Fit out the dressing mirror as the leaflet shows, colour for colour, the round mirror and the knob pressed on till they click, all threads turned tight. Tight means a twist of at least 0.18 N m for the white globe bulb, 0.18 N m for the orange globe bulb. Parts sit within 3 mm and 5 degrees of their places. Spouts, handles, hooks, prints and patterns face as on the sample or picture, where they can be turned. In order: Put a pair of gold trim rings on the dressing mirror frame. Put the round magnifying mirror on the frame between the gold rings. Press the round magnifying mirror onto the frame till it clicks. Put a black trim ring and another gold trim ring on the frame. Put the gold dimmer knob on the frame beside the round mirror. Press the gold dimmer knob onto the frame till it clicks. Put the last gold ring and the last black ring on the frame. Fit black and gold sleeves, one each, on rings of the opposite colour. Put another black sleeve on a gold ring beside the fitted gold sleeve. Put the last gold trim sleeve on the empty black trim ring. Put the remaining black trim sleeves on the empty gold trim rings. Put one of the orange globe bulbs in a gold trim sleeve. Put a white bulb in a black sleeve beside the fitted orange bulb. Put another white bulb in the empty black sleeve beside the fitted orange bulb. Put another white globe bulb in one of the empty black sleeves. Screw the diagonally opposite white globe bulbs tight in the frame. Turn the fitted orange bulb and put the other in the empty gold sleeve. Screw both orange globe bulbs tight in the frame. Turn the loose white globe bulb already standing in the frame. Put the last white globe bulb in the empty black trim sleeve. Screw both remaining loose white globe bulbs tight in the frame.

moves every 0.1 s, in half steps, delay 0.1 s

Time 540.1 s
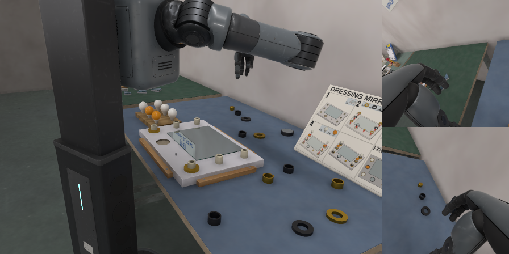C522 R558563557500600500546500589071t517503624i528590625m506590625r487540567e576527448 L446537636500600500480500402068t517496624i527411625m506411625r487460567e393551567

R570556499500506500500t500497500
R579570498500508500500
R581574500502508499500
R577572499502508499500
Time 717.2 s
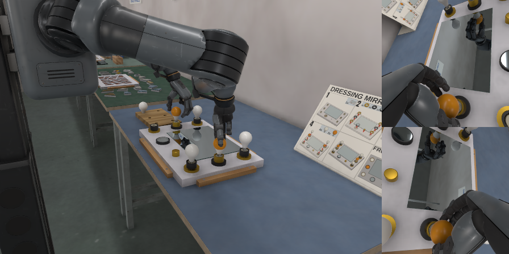C522 R528604473495591459527541587036t516516623i526569624m506567625r486543557e514525385 L488604555472596507405471515053t517488624i527419624m506418625r487460567e396519574

R507500496499604498500 L502500506502396506500
R507500494499602498500e496516501 L500500506499396504500
R506500492500602500500e497514503 L498502507499396504500
R504500493500604500500e495518504 L498502507498396507500
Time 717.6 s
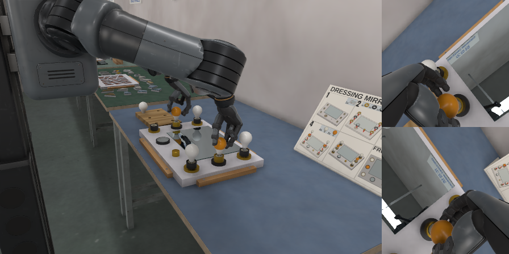C522 R528605472468591474581541543036t516516623i526569624m506567625r486543557e513529385 L488604556472595484424468444053t517488624i527419624m506418625r487460567e398523573

R502500491499604498500 L496500507498398507500
R500500492499604498500 L495500505497396505500
R498500492500604500500e495524510 L493500504495396504500
R495500491500604500500t503521497e495522510 L492502502495396504500e517520495
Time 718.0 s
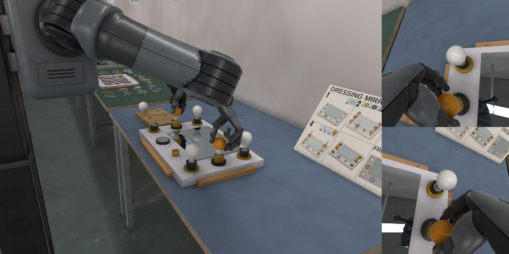C522 R528605471459591505587541473036t515516623i526569624m506567625r486543557e512534386 L487604557489593465486464408053t517488624i527419624m506418625r487460567e402529572

R494500493498602501500e493526510 L492502500494398502500e515518494
R492500494498602501500e491528511 L492500500494398502500e509520493
R491500496500594500500e490526509 L491500498494406502500e504518493
R491500498500576500500 L493500498496424499500
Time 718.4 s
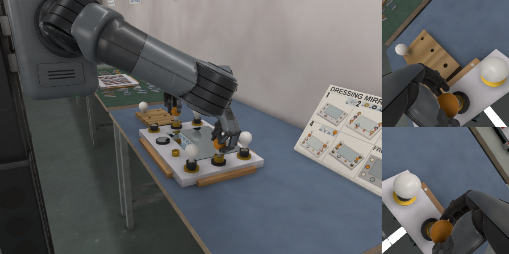C522 R527605471473591532544541420036t516516624i526570625m506567625r486543557e509540388 L486604556517592464553461425053t517488624i527419624m506418625r487460567e404533570

R494500500500550500500 L496500499498450499500
L498500499498476501500
R498500501498504501500
hold
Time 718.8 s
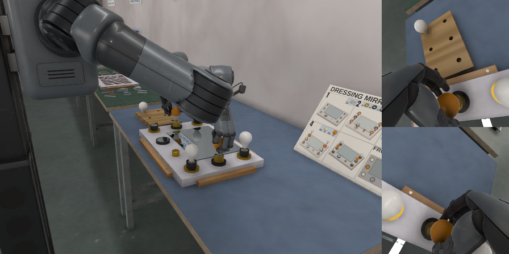C522 R527605471481591537525541412036t516516624i526570625m506567625r486543557e508542388 L486604556525591467569460440053t517488624i527419624m506418625r487460567e404534570

R498500501500500500500
hold
Rt502512498i500494499m500494498 L500500500t500495500i500505500m500505500
R500498500t500501500i500499500m500499500
Rt500499500i500501500m500501500 L500502500i500505500m500505500
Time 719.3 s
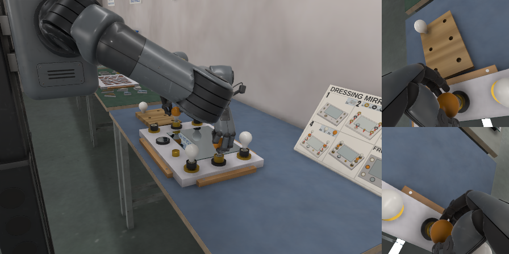C522 R527605471481591537525541412037t516516624i526570625m506568625r486543557e508542388 L486604556525591467569460440046t517485624i526422624m506422625r487460567e404534570

Rt500499500i500501500m500501500 L500500500t500496500i500505500m500505500
Rt500498500i500502500m500502500 Lt500496500i500504500m500505500
Rt500498500i500502500m500502500 Lt500501500i500504500m500505500
R500500500500490500500t500494500i501509500m500512499r500499503 L501500502500512500500i500504500m500505500
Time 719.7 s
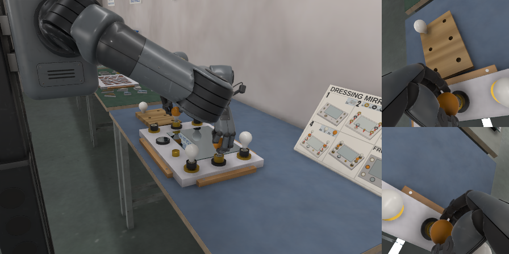C522 R527604471481591537525541412042t516513624i526573625m506571625r486543557e509542388 L486604556525591467569460440040t516483624i526427625m506428625r487460567e404534570

R502500501500468500500t500496500r500499505 L502500501500534500500t500497499i500501500m500501500
R505500503500442500500t501499500r500499505 L505500503500562500500t501487498i500503500m500503499r500500498
R509498504500418500500t501502500r500499505 L509500502499588498500t501480497i500506499m500506498r500500497
R507500504500404500500r500499505e512468492 L509500502501602498500t501478496i499509498m500508497r500500497e496476507
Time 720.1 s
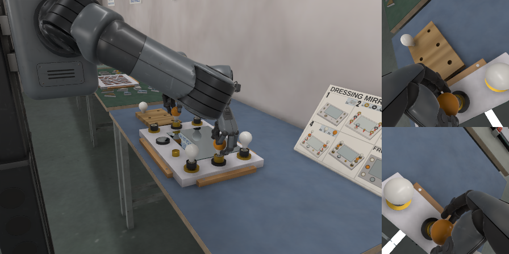C522 R528604471468591526558541430054t517511624i527581625m506582624r487541563e510539388 L487604556509591459537459416037t517482624i526428625m506429625r487460565e403532570

R506500507500398500500 L509500502502608499500t502478496i499510498m500510497r500500497e494476508
R505500509501398502500 L510500499500606500500r500500497e498478507
R503500510501398502500 L510500497500608500500r500500497
R501500510500398500500 L509500495499608498500t502478495r500500497
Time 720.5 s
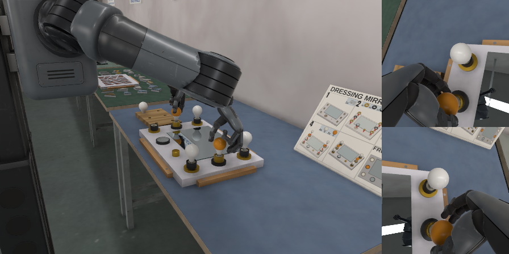C522 R528604472459591496591541490053t517512624i527581625m506582624r487540566e512533386 L487604556476591466465459416036t516482624i526429625m506429625r487460561e403528572

R500500508500398500500 L509500493499608498500
R498500507501400502500e507474494 L506500492501606498500r500499497
R496500507501400502500 L505500490501606498500
R496500507502398501500 L505500490499608498500
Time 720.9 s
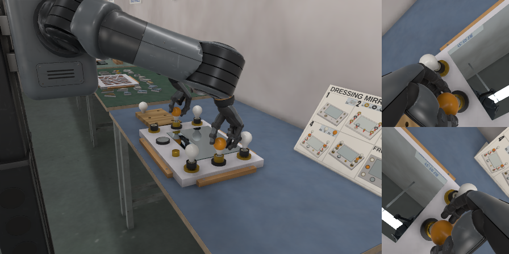C522 R528604473473591468571541557053t517512624i527581625m506582624r487540566e513528386 L488604556459591494414459468036t516482624i526429625m506429625r487459558e401524573

R493500506501398502500 L503500489499606498500r500499499
R492500502500398500500e507476502 L501500489499606498500
R494500502500398500500 L499500490500608500500
R494500500500398500500 L497500490500608500500
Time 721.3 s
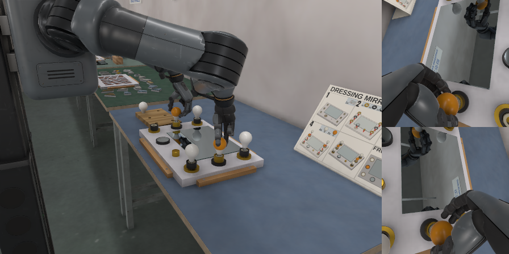C522 R527604473503591458512541590053t517512624i527581625m506582624r487540566e515524386 L487604555467591526418459540036t516482624i526429625m506430625r487458557e402521573

R493500498501398502500 L497500490498608501500e515482502
R493502496501400502500 L496500493498608501500
R495500495501398502500 L494500493500608500500
R494500493500398500500 L492500494500608500500
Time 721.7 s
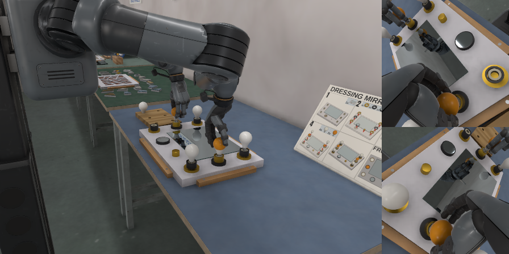C522 R526604473531591473445541573053t517512624i527581625m506582624r487540566e516521388 L487604555496591542474458587036t517482624i526429625m506430625r487458557e405519573

R496500493500398500500e505488517 L493500496498608501500
R495500491500396500500e505486517 L493500498498608501500
R497500490500398500500 L494502500500606500500
R499500490498398501500 L494502502501608502500
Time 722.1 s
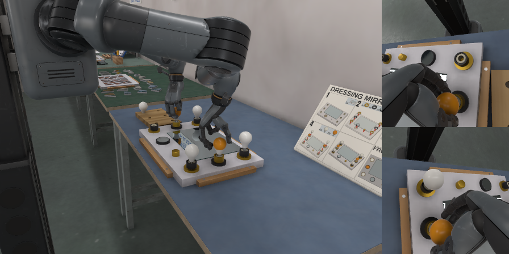C522 R526604472542591502410541513053t517512624i527581625m506582624r487540566e517518390 L486604555528591531545459579036t517482624i526429625m506430625r487458557e407518573

R502500491498398501500 L494500502501608502500
R504500491501398502500 L495502504501610502500
R505500490501398502500e503488512 L497502505501608502500
R506500492500398500500e504486513 L497502505501598502500
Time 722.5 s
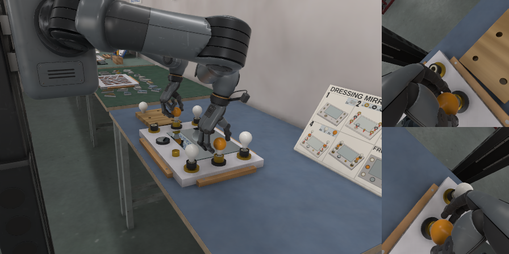C522 R526604471528591531426541446053t517512624i527581625m506582624r487540566e517517393 L486604556542591501589459520036t517482624i526429625m506430625r487458557e409518573

R507500496500398500500e503488510 L499502502500580500500
R506498498500408500500 L498502501500554500500
R503498497500426500500 L498500499501524502500
R503500497500450500500 L497500497501506502500
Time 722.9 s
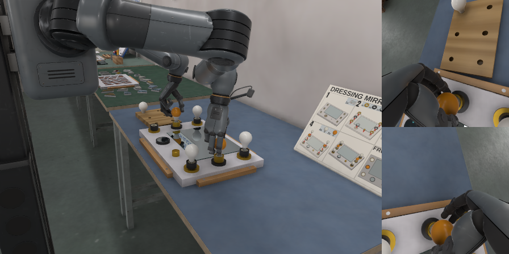C522 R526604471502591541476541412053t517512624i527581625m506582624r487540566e518515394 L486604556538591484590459482036t517482624i526429625m506430625r487458557e410517573

R502500499500476500500
hold
hold
hold
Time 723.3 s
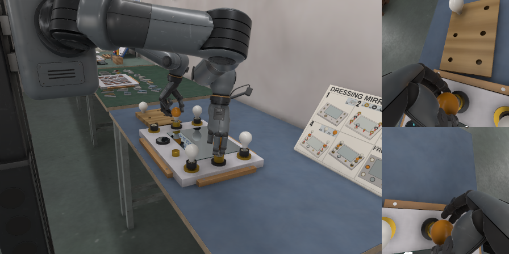C522 R527604471498591541486541410053t517512624i527581625m506582624r487540566e518515394 L486605556538591484589459482036t517482624i526429625m506430625r487458557e410517573

Rt500505500i500495500m500495500 L498500499t501488498i500505499m500505498
R498502501 Lt500499500i500501500m500501500
Rt500505500i500495500m500495500 L498498499t500501500i500499500m500499500
Rt500499500i499494500m500495500 Lt500501500i500498500m500498500
R499500498i499494500m500495500 Lt500501500i500498500m500498500
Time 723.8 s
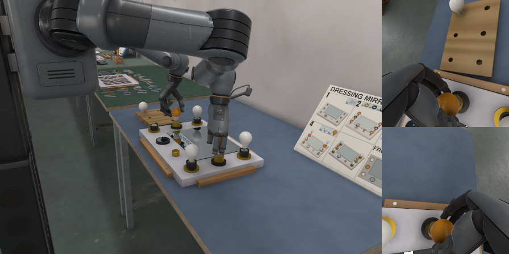C522 R526605471498591541486541410044t517516624i526576625m506576624r487540566e518515395 L486604556538591484590459482039t517484624i526428625m506428625r487458557e410517573

R499500498500504500500i499494500m500495500 L499500498500496500500t500502500i500497500m500497500
R498500499500526500500i499494500m500495500 L499500498500476500500t500506500i501492500m500491500r500501503
R494498502500550500500i500499500m500495500 L499500496500452500500r500502506
R493500504500578500500m500495500e499504498 L498500494500426500500t500502500r500502506e498498501
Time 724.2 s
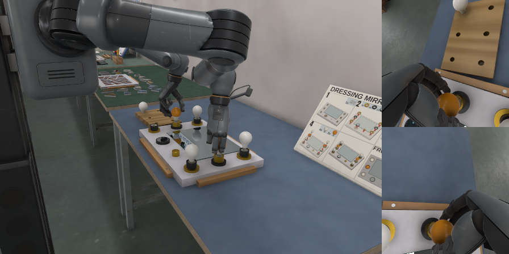C522 R526605471504591541473541413040t517514624i526570625m506570624r487540566e517516394 L486604556540591489591459494050t517488624i526422625m506422625r487459559e410518573

R491500507499598498500m500498500 L500500492500408500500i500498500r500501506
R492498509499604498500t500509499i499493499m500498499 L502498491500400500500t500498500r500500504
R495500510500608500500t501517498i499489498m500494498r500500497 L502500493498398501500
R497500511500608500500t501522496i499487497m500491497e498508492 L505500495498398501500
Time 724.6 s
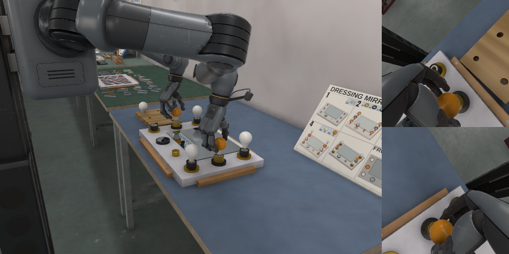C522 R526605472531591528422541453037t517516624i526570625m506568625r487540566e517518393 L486604555538591518574459553053t517488624i527419625m506419625r487460566e408519573

R499500511500608500500r500500497e498500486 L507500494498398501500r500500501
R501500510502608499500t502521496i499485496m500490497r500500497 L507500496500398500500e492494502
R501500510502608499500r500500497 L508500498500398500500
R505500509500608500500m500491497r500500497 L508498498498398501500
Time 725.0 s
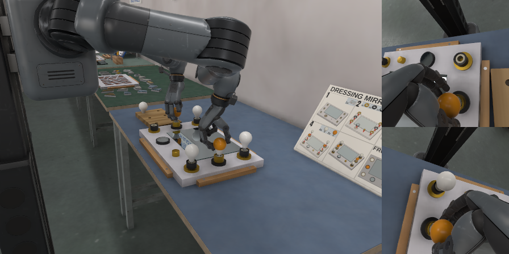C522 R526605473541591497412541525036t517516624i526570625m506567624r487540562e516519390 L487604555514591539515459590053t517488624i527419625m506419625r487460567e406518573

R507500509500606500500 L508500498498400501500
R509500508499608498500r500501497 L509500502500400500500
R508500506499610498500 L509500504500398500500
R509500504501608498500e495512489 L507500504499398498500
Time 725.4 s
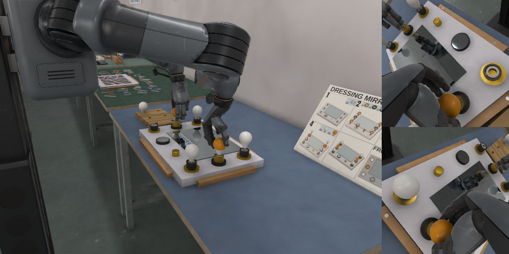C522 R527605473526591467458541581036t517516624i526569625m506567624r487541558e515522387 L488604555483591538449459575053t517488624i527419625m506419625r487460567e404520573

R511500501502608499500t502522496r500501499e495510491 L505500505499398498500
R510500499500608500500 L504500507498398501500
R510500499500610500500 L502500508498396501500
R508500498499608498500 L502500508500398500500
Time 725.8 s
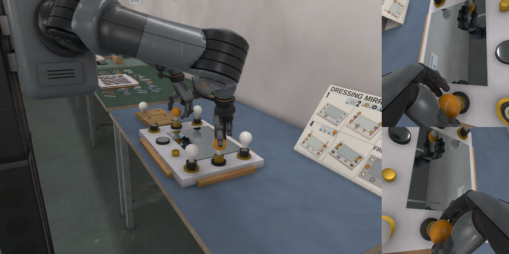C522 R528605473494591459530541586036t517516624i525569625m506567624r487542557e514526385 L488604555462591516411459518053t517488624i527419625m506419625r487460567e402522573

R507500494499608498500 L502500508500398500500e499510498
R506500492499608498500 L498500509498398501500e499510498
R504500493500608500500 L498500509500398500500e501512498
R502498491500608500500 L496500507500398500500e503514497
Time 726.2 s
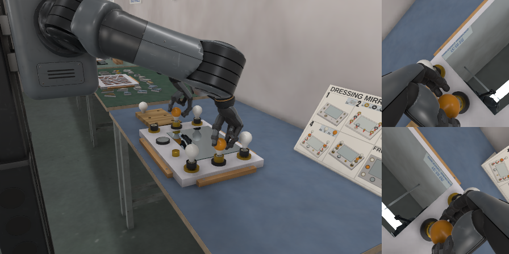C522 R528605472466591477584541536036t516516624i525569625m506566624r487542557e513531385 L488604556462591484424459450053t517488624i527419625m506419625r487460567e402525572

R500500492499608498500e496518509 L493500506500398500500
R498500492498610499500 L493502504498398501500
R496500493498610501500 L493500504498398501500
R494500493500608500500 L491500505501398502500
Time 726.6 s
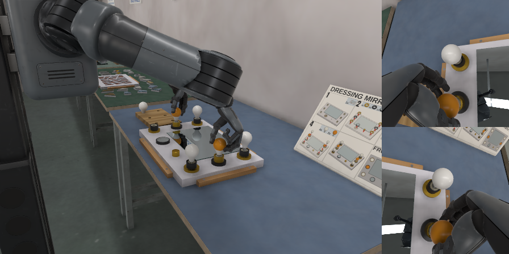C522 R528605471460591509584540463035t515516624i525569625m506567624r487542557e511536387 L488604556484591462481459411053t517488624i527419625m506419625r487460567e403529572

R492500494500604500500e490526509 L492500500501398502500e507516496
R491500496500588500500t505522496i499487497r500501499 L492500500500398500500e507512496
R494500500498564501500 L493500498500402500500
R496500501498536501500 L493500498498418501500
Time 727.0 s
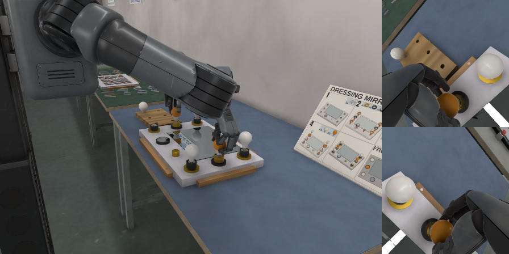C522 R527605471476591533540541418036t516516624i525569625m506567624r486543556e509541388 L487604557515591461548459422053t517488624i527419625m506419625r487460567e404532570

L495500497498438501500
L498502499501466502500
hold
hold
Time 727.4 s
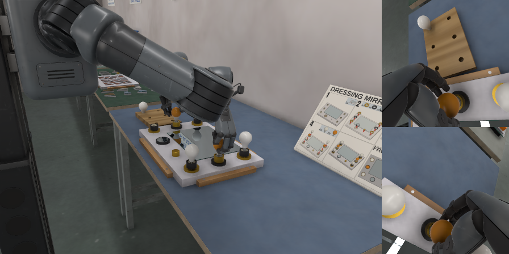C522 R527605471479591535531540414036t517516624i526569625m506567624r486543556e509542389 L486604556528591470574460446053t517488624i527419625m506419625r487460567e404534570

L502500499500500500500
hold
R501498502t502511499i499493499m500496499 Lt500495500i500505500m500505500
Rt500499500i500499500m500499500 L500502500
Ri500501500m500501500 Lt500495500i500505500m500505500
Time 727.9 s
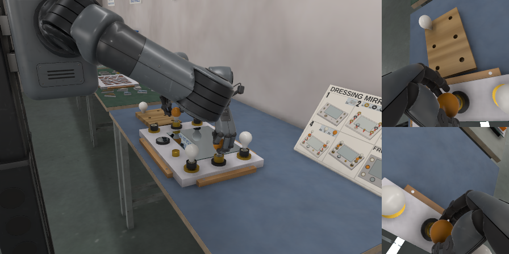C522 R527605471479591535531540414037t516515624i526570626m506567625r486543556e509542389 L486604556528591470574460446046t517485624i526422625m506422625r487460567e404535570

Rt500499500i500501500m500501500 Lt500496500i500505500m500506500
Rt500499500i500502500m500502500 L498500501t500501500i499506500m500506500
Rt500497500i500502500m500502500 Li499506500m500506500
R500500500501486502500t500493500i501511499m500512499r500498504 L500500500500512500500i499506500m500506500
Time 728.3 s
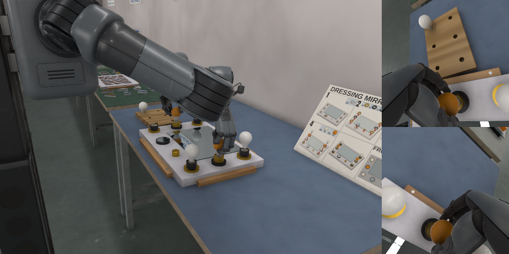C522 R527605471479591535531540414042t516513624i526572626m506570625r486543556e509542389 L486605556528591470574460446040t517485624i526428625m506429625r487460567e404535570

R502500501501464502500t501495500m500515499r500499505 L502500501500536500500t500496499i500502499m500502499
R505500503500438500500t501499500i501507499m500510499r500499505 L507498502499562498500t500487498i500504499m500504498r500500498
R505500505500416500500t500503500m500502500r500499505 L509498502499584498500t501480496i499508498m500506497r500500497
R505500505500404500500r500499505e512468490 L509500502502598499500t501479496i499510498m500509497r500500497e498476507
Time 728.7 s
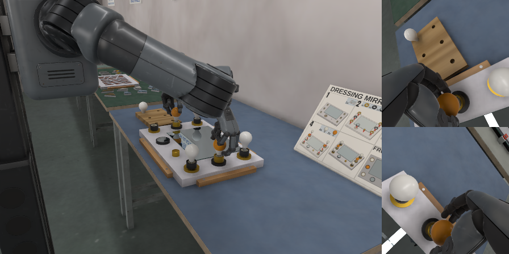C522 R528605471466591522565540435056t517510624i527582625m506583624r487541562e510539388 L487605556512591460544459420036t517483623i526429625m506430625r487460565e403533570

R506500507501400502500r500499504 L509500502502602499500t502479496i499512497m500511497r500500497
R504500507501398502500i500499500 L508500500500602500500r500500497
R502500508500398500500 L508498498500602500500r500500497
R498500509502398499500e508472491 L509498495499602498500r500500497
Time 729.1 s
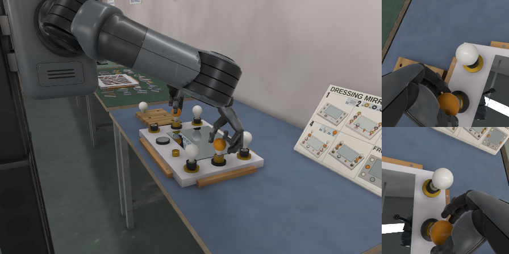C522 R528605472460591492591540498054t517512624i527582625m506582624r487540566e512533386 L487605556481591463476459412036t516482623i526430625m506430625r487460561e403528572

R496500509501398502500 L509500493499602498500
R496498507501398502500 L506498492501602498500r500499497
R498500507501398502500 L505498490501602498500e497478505
R495502505500398500500 L504500491500602500500
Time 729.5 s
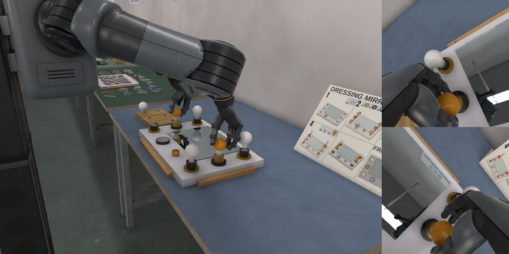C522 R528605473476591466566541563054t517512624i527581625m506582624r487540566e514528386 L488605556461591487421459454036t516483623i526430625m506431625r487459558e402525573

R493500504502400499500 L501500489500602500500r500499499
R492500500501400502500 L499498490499600498500
R492500500501398502500e508474506 L499500490499602498500
R492498500500398500500 L497500490500602500500
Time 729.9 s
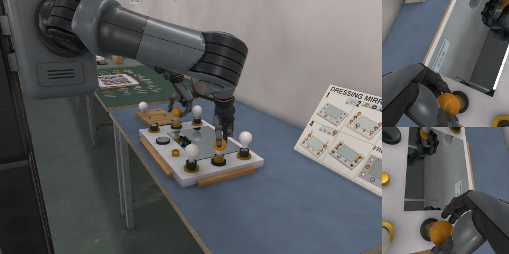C522 R527605473506591459504541591054t517512624i527581625m506582624r487540566e515523386 L488605555463591518411459522036t516483623i526430624m506431625r487458557e402522573

R491498496500398500500 L495498491502602499500
R493500496501398502500 L494500493500602500500
R494500493501398502500 L494500493500602500500
R494500493500398500500 L493500496500602500500e513486501
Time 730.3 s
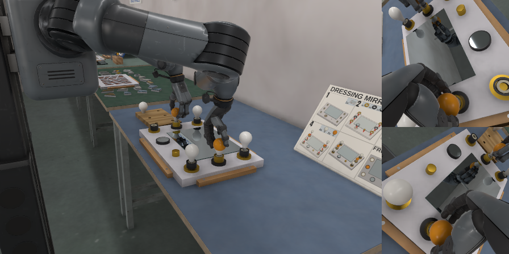C522 R526605473533591476438540568054t517512624i527581625m506582624r487540566e516520388 L487605555486591539453459578036t517483624i526431624m506431625r487458557e404520573

R496500493500398500500 L491500498500600500500
R497500490500398500500 L491500498500602500500
R499500490500398500500 L492500500500602500500
R500500492498398501500e504488515 L492500502501602502500
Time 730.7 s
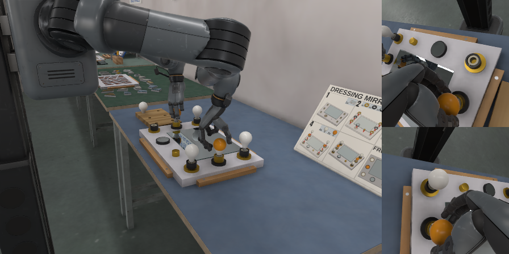C522 R526605472541591506409541506054t517512624i527581625m506582624r487540566e517519391 L487605555518591538520459589036t517483624i526430624m506431625r487458557e406518573

R502500491498398501500e504486515 L493500504501602502500
R505500490500398500500e503488510 L493500506501602502500
R505500490500400500500 L495500505502602501500
R506500492500398500500 L496500507502604501500
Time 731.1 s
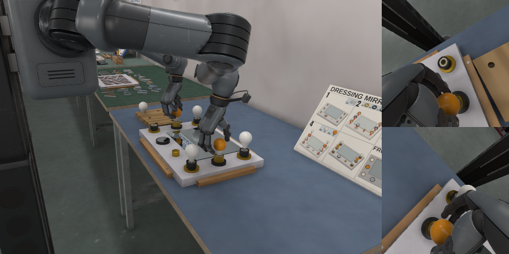C522 R526605471526591533431541440054t517512624i527581625m506582624r487540566e517517393 L486605555539591515576459550036t517483624i526430624m506431625r487458557e409518573

R507500496500398500500 L498500509500602500500
R508500498500408500500 L500500506500592500500
R506500498498428501500e502488508 L499500504502574501500e508492500
R503500497498454501500 L501500502502548501500
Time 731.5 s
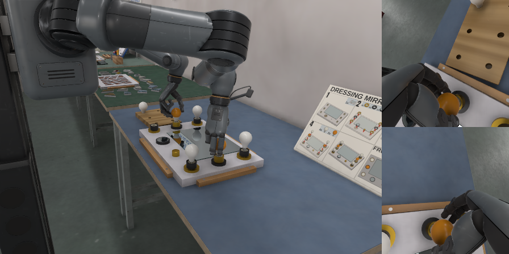C522 R526605471499591541484540410054t517512624i527581625m506582624r487540566e518515395 L486605556540591487591459491036t517483624i526430625m506431625r487458557e410517573

R502498499500480500500
hold
hold
L500500500501500502500
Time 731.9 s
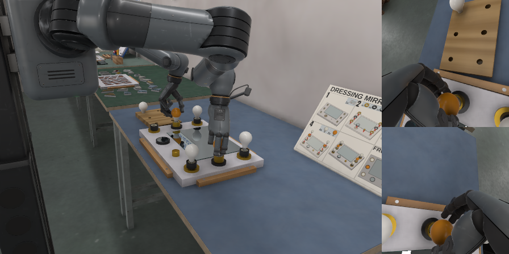C522 R526605471496591541492540409054t517512624i527581625m506582624r487540566e518514395 L486605556539591484590459483036t517483624i526430625m506431625r487458557e410517573

hold
hold
R500502500t500504500i500495500m500495500 Lt500489498i500505499m500505498
L500498500t500501500i500501500m500501500
Rt500504500i500495500m500495500 Li500499500m500499500
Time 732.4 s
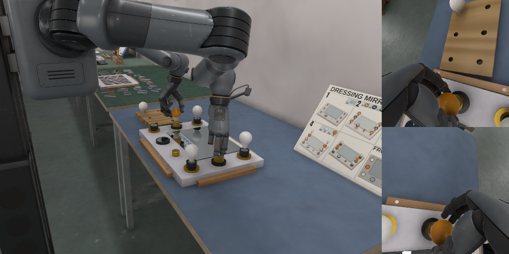C522 R526605471496591541491540409049t517513624i526579625m506579624r487540566e518515395 L486605556538591484590460483037t517483624i526430625m506431625r487458557e411517573

Rt500504500i500495500m500495500 Lt500501500i500499500m500499500
R499500498t500499500i500495500m500495500 Lt500502500i500498500m500498500
R499500498500504500500i500495500m500495500 L500500500500496500500t500503500i500498500m500498500
R498500499500524500500i500495500m500495500 L499500498500478500500t500507500i501490500m500488499r500501504
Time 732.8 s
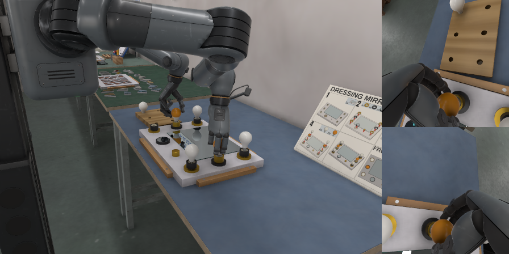C522 R526605471496591541491540409042t516514624i526572625m506573624r487540566e518515395 L486605556538591484590460483041t517486624i526427625m506428625r487458557e411517573

R494500502500550500500i500495500m500495500 L499500496500452500500t500504500i501492500r500502506
R493500504500576500500i500501500m500495500 L498500494500426500500t500501500m500493500r500502506
R491500507502594499500t500503500i500499500m500499500e498506494 L500500492500408500500t500498500m500499500r500500505
R492500509502604499500t501510499i500495499m500497499r500500499 L502500491500400500500r500500504
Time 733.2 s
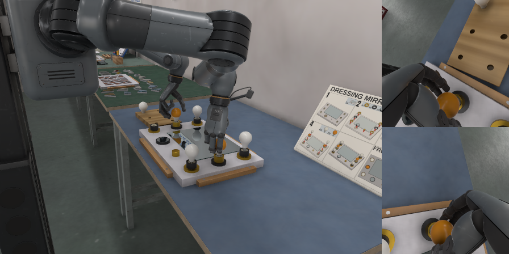C522 R526605471514591539453540422040t516513624i526571625m506568625r487540566e517516394 L486605555541591502589459522055t517490624i527419625m506417625r487460563e410518573

R495500510500606500500t501517497i499491498m500494497r500500497 L502502491500398500500
R496500509500606500500t502521496i499488497m500490496 L504500493498398501500e494498502
R496500509500606500500r500500497e498508492 L507500494498398501500
R499500511500606500500t502521496i499487497m500490497r500500497e498504492 L507498496500398500500
